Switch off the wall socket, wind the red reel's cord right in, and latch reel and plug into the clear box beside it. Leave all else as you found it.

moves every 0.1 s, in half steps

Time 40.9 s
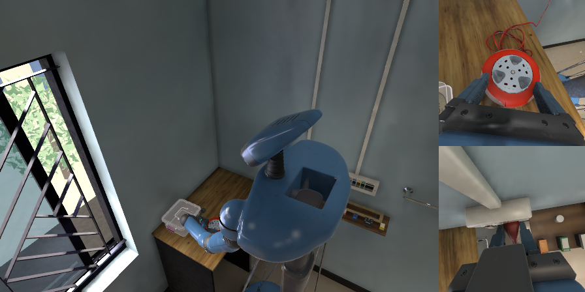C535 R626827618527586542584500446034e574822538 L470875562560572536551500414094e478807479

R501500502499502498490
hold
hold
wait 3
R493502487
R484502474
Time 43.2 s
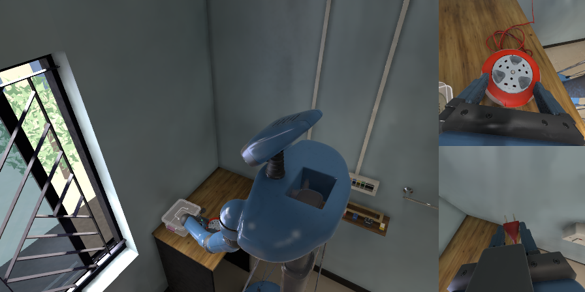C535 R573799642505562578600503491034e567822542 L470875562560572536551500414094e478806480

R419432548520478498500
R422426546519480499500
R424420542517482500500
R427418535518484502500
R432414532518484502500
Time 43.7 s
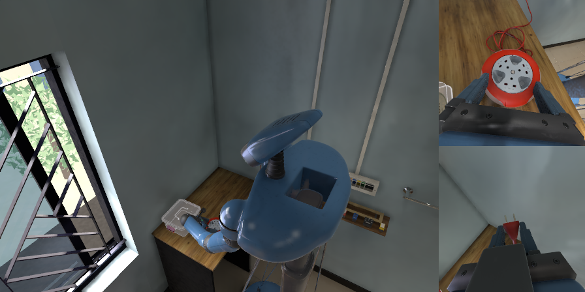C535 R552778653491547588600502509034e563817558 L470875562560572536551500414094e478806480

R437410528518486502500
R439408524517488503500
R440406523517490503500
R442404522517490503500
R444404518517490503500
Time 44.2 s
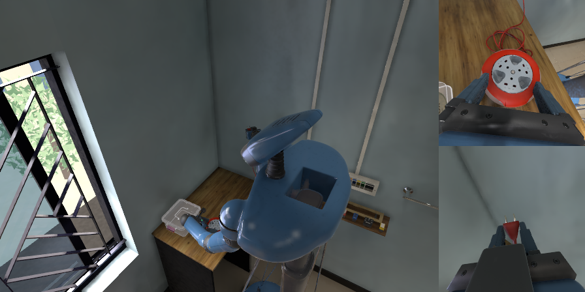C535 R536752659480531593598502521034e555808576 L470875562560572536551500414094e478806480

R444404518515490504500
R446402517516490506500
R446402514518490504500
R446400514518490504500
R449400512516492506500
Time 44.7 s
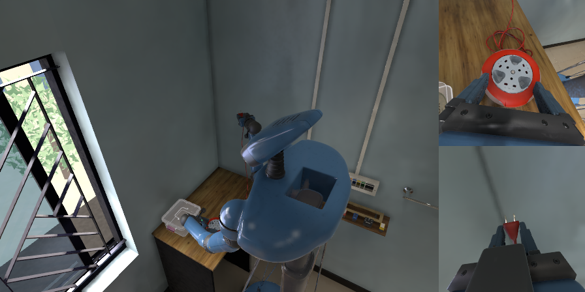C535 R523724662470515594595502530034e545793591 L470875562560572536551500414094e478806480

R450400509516492506500
R451398508516492506500
R453398507516492506500
R456398504516492506500
R458398503516492506500
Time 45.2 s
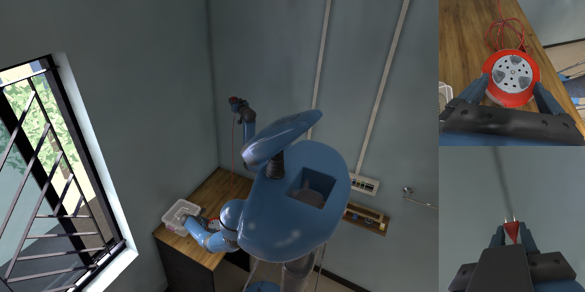C535 R511695662463499593593502537034e535775601 L470875562560572536551500414094e478806480

R460396502516492506500
R460396499517494507500
R462396495517494507500
R464396494517494507500
R465394493516494508500
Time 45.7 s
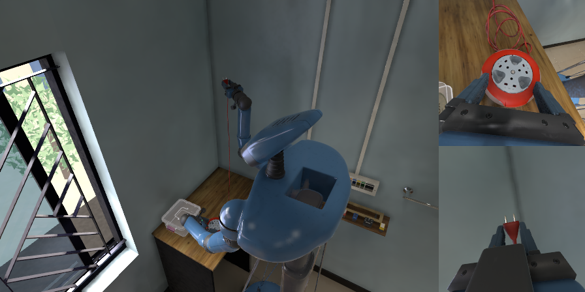C535 R501665660458482589590501543034e527756605 L470875562560572536551500414094e478806480

R469394491516494508500
R470396489516494508500
R470396489516494508500
R472394488516494508500
R472394485516494508500
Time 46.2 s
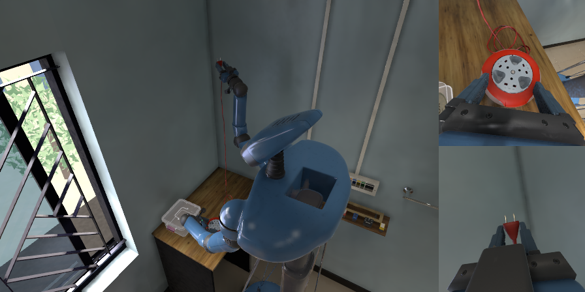C535 R495635656455466583588502548034e522735606 L470875562560572536551500414094e478806480

R472396485516494508500
R472396488516494508500
R472396488516494508500
R472396485516496508500
R472396485516496508500
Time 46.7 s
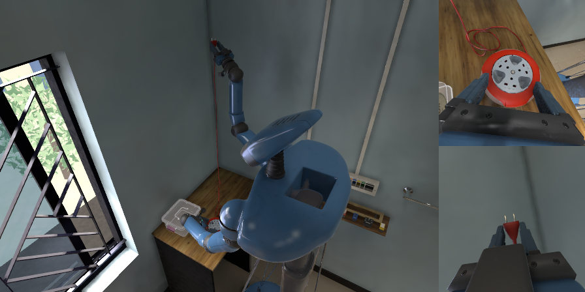C535 R489605651454451574585501553034e518714602 L470875562560572536551500414094e478806480

R472394485516494508500
R472396488516494508500
R473396487516494508500
R473402487516496508500
R476420490512496506500
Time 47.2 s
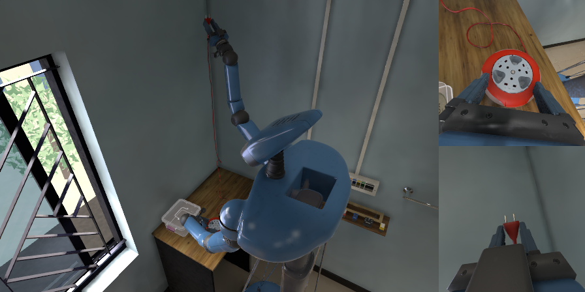C535 R483576645456437564582500557034e519691593 L470875562560572536551500414094e478806480

R482444496508496504500
R488474501504498502500
hold
R493504510500500500500
R493504510
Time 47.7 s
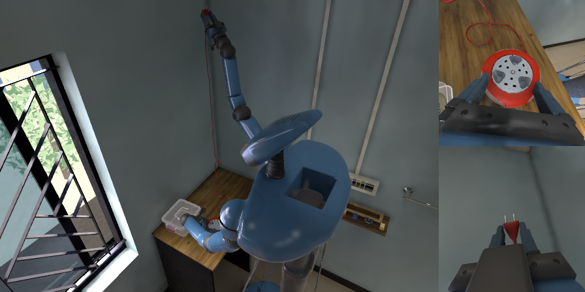C535 R481568644456433560581500559034e521683588 L470875562560572536551500414094e478806480

hold
hold
hold
R491504509
R488502511
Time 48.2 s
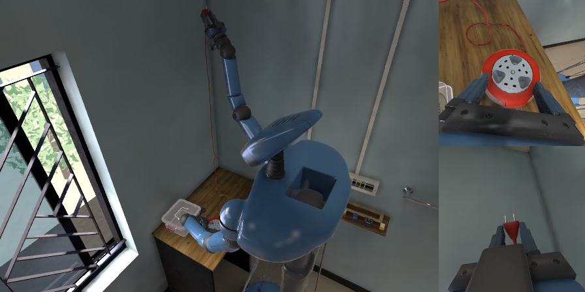C535 R481568644456433560581500559034e521683589 L470875562560572536551500414094e478806480

hold
hold
hold
R493504507
hold
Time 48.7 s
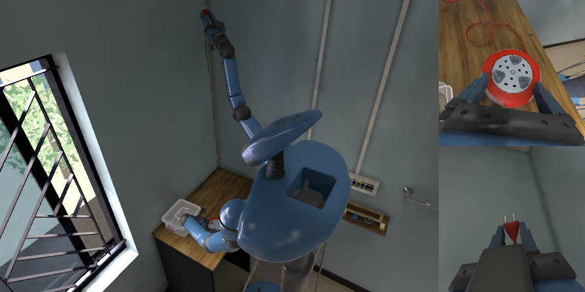C535 R481568644456433560581500559034e521682588 L470875562560572536551500414094e478806480

hold
R490530514496500498500
R487560524491502494500
R484586536489502491500
R482602540486502490500
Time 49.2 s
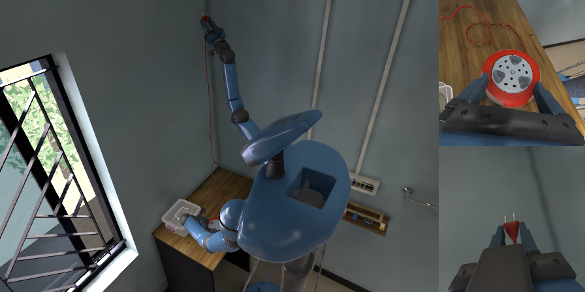C535 R479579647454438564582500558034e519692593 L470875562560572536551500414094e478806480

R481610543485502489500
R482608540485502489500
R484608539485502489500
R484610539483502490500
R482610540483500490500
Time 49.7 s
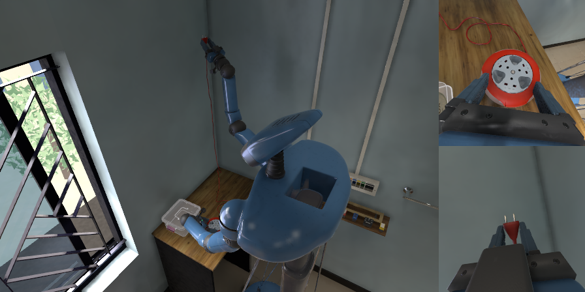C535 R476608656450453573582500557034e515714600 L470875562560572536551500414094e478806480

R482610540483500487500
R484610539483502487500
R484608539483502490500
R484608539483502490500
R484610539485502489500
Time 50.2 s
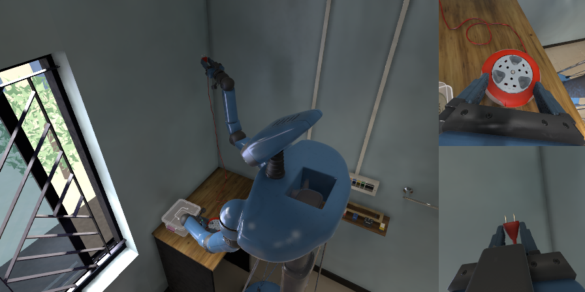C535 R474637666447470579583500556034e516732602 L470875562559572536551500414094e478806480

R485612538485502489500
R487612537483502487500
R491612531482502488500
R495612528483502490500
R502614523483502490500
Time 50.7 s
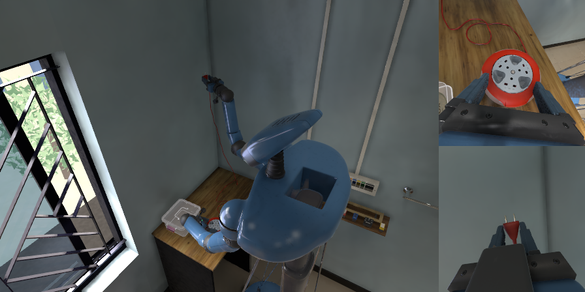C535 R472667673446488584584500554034e518750602 L470875562560572536551500414094e478806480

R506614518483504490500
R511614512483504490500
R516612508483504490500
R522612504484504492500
R529610499484504492500
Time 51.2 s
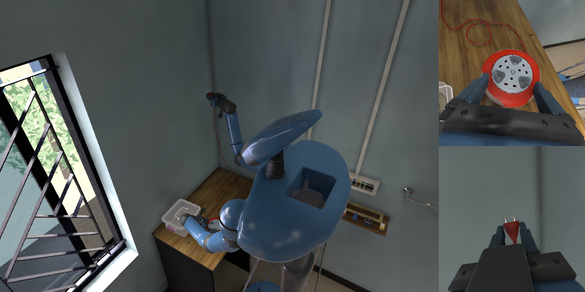C535 R477698675449505586586501551034e523768598 L470875562560572536551500414094e478806480

R532608497484504492500
R534606493484506492500
R535608490484506492500
R535608490484506492500
R534606493484504492500
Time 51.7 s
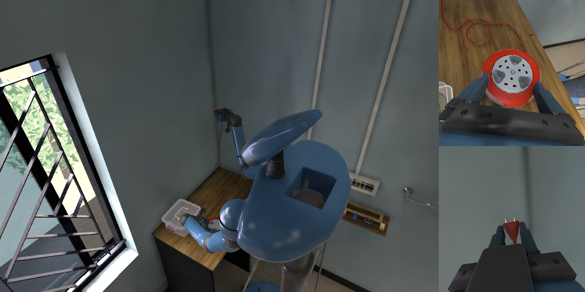C535 R488726671454521586589501546034e531786591 L470875562559572536551500414094e478806480

R534606493484504492500
R536608492484506492500
R536608489484506492500
R535606490484506492500
R535606490484504492500
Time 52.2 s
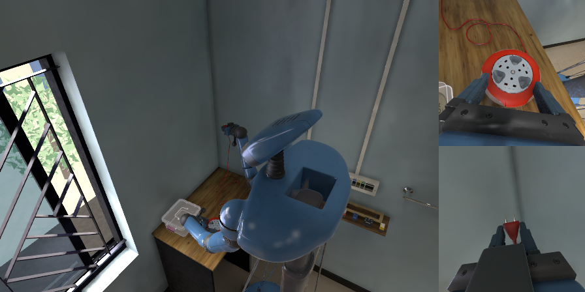C535 R499755668460536584591501542034e541801580 L470875562559572536551500414094e478806480

R536606489484504492500
R536606489484506492500
R536606489484506492500
R536606492484506492500
R537606493483506493500
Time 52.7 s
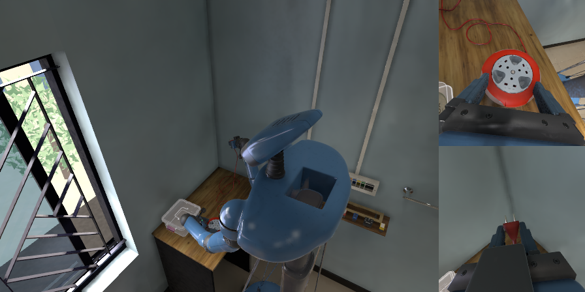C535 R510783664468551580593500538034e550812567 L470875562559572536551500414094e478806480

R536608496483506493500
R534608500483506493500
R536608502481506491500
R535608504480506492500
R533608508480508492500
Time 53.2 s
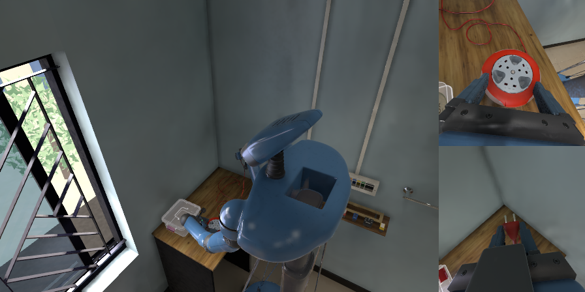C535 R521812663476566571595500532034e556817557 L470875562559572536551500414094e478806480

R534606513478508494500
R534606513478508494500
R534608513478508494500
R531608512480506492500
R528606512481506494500
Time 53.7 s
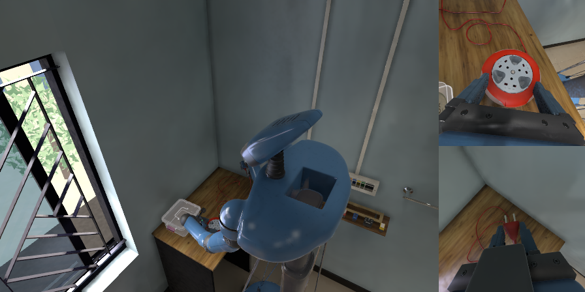C535 R531842666485580558597500525034e559817558 L470875562559572536551500414094e478806480

R524606510481506494500
R522608506481506494500
R519604506482504496500
R515586504486504498500
R510560503490502497500
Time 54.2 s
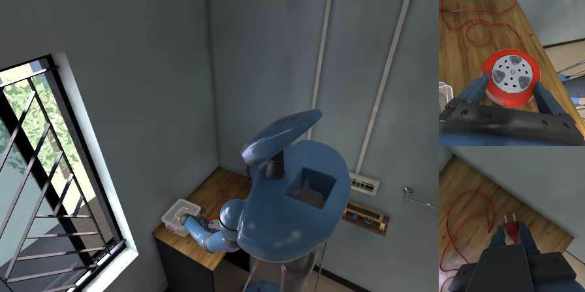C535 R537869667490589545598500521034e559815563 L470875562559572536551500414094e478806480

R504532502
hold
hold
hold
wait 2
R498502501
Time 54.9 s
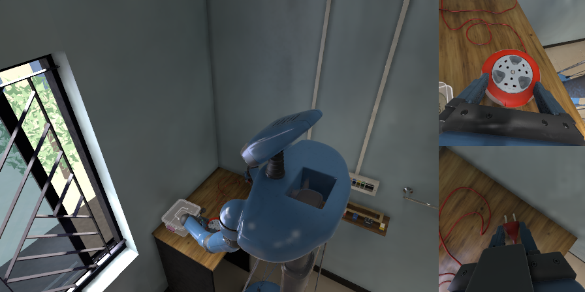C535 R538873667491590543598500521034e559815564 L470875562559572536551500414094e478806480

R502502499
hold
hold
R497506502
R498520504496500498500
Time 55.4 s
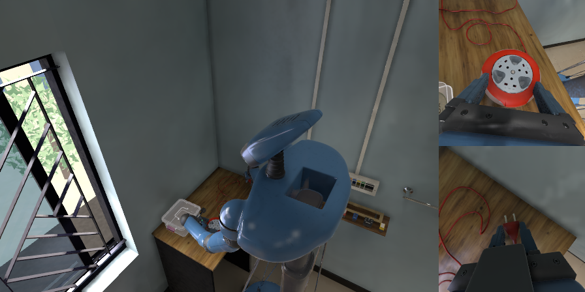C535 R538873667491590544598500521034e559815563 L470875562559572536551500414094e478806480

R496536505494500499500
R496542505494500499500
R498542504
R498538504
R498530504499500498528
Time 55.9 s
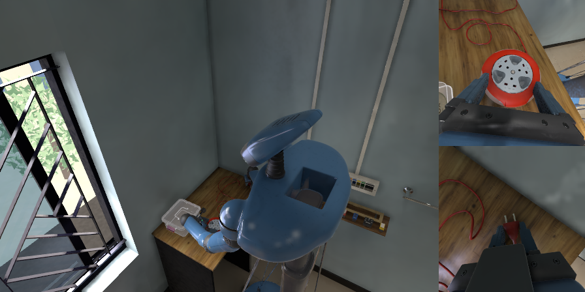C535 R538883667492591540598500521034e559813567 L470875562559572536551500414094e478806480

R497518502
hold
hold
hold
hold
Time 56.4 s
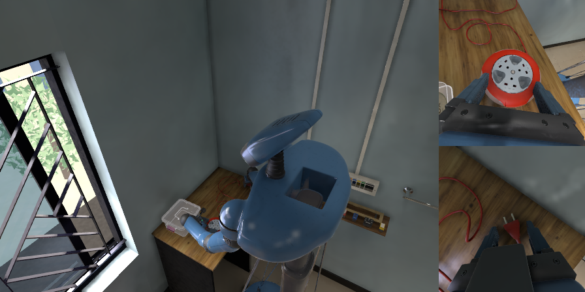C535 R538885667492591540598499521062e558813568 L470875562559572536551500414094e478806480

hold
hold
R498498501
R495476496
R490452490498502501532
R484436477495504503500
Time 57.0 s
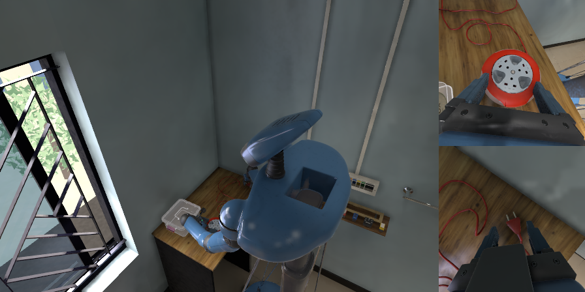C535 R537877665492591540598500520062e559814565 L470875562559572536551500414094e478806480

R476434466491508504500
R466452456486514508500
R460476448479518512500
R456492443475522513500
R454496442473524514500
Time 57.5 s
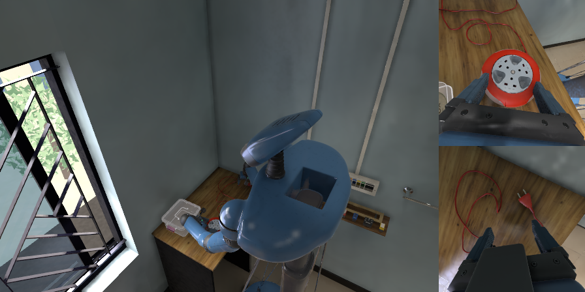C535 R528867651488596526599512503090e557816560 L470875562559572536551500414094e477806480

R452498441474524516500
R452500441474524516500
R454498442473522514500
R454496442473522514500
R454498442473524514500
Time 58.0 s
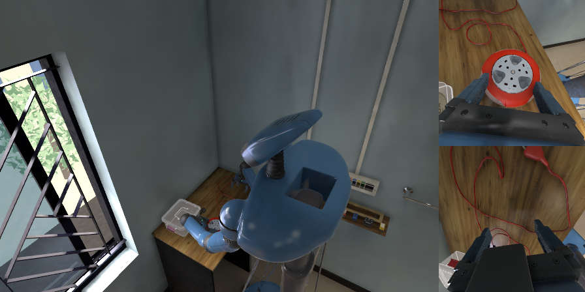C535 R516865634478597506594523477094e556817557 L470875562559572536551500414094e477806480

R454498442474524516500
R452496441474522516500
R454496442473522514500
R452496443473524514500
R452496443474524516500
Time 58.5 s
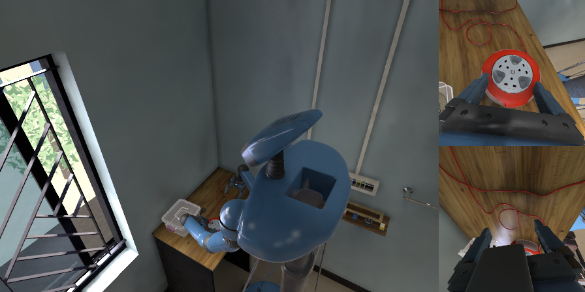C535 R503864617464593490582527450094e556819552 L470875562559572536551500414094e477806480

R453494445474522516500
R452494443474522516500
R452494443474524516500
R453494445474524516500
R453492445474524516500
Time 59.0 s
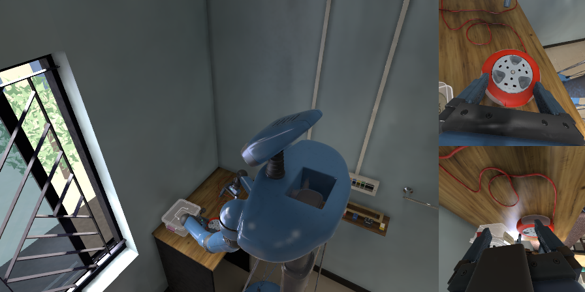C535 R491861601447582480565524427094e558821544 L470875562559572536551500414094e477806480

R453492445474524516500
R453494445473522514500
R452498446474522516500
R453518445479518512500
R457536447486512508500
